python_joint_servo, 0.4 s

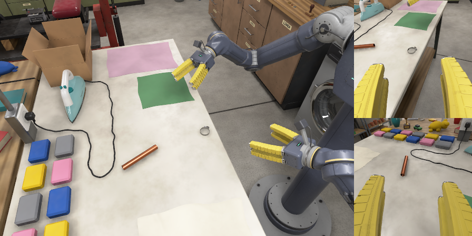R joints 0 42 23 125 -142 71 -13, 560 -466 1072, 90 24 -36, 19 -97 -17, 89. L joints 35 19 -37 124 -136 80 -37, 484 -80 1061, 15 -91 -39, -99 -16 1, 88. Camera 964 216 1698, -33 -60 -73, -87 50 -3
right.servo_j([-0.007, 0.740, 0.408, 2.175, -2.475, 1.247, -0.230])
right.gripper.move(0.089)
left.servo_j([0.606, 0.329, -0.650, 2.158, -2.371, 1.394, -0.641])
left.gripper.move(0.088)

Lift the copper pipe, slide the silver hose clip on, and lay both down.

right.servo_j([0.256, 0.727, 0.074, 2.025, -2.706, 1.316, -0.168])
right.gripper.move(0.048)
left.servo_j([0.670, 0.186, -0.811, 2.048, -2.631, 1.439, -0.512])
left.gripper.move(0.066)
